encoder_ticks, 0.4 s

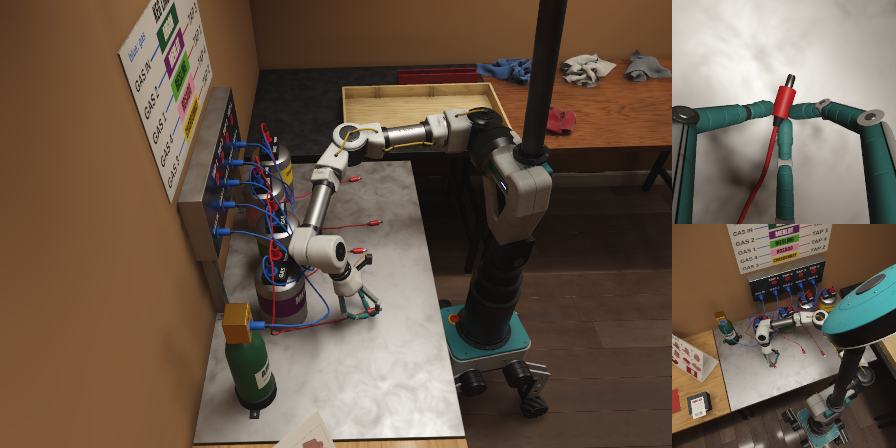R joints 100 7 -106 72 -64 84 156, 471 123 13, -36 3 -93, 8 100 0, 11, tips 0 -17 198, 9 6 197, -6 5 196. Torso joints 241. Base. Camera 689 916 1181, -12 -70 -70, -98 19 -2
3181,2122,846,2870,1319,3001,3822,11,0,-17,198,9,6,197,-6,5,196,241,0,0,2048

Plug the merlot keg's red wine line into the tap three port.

3290,2178,902,2995,1291,3036,3733,0,0,-4,194,-3,-1,193,3,-1,193,241,0,0,2048
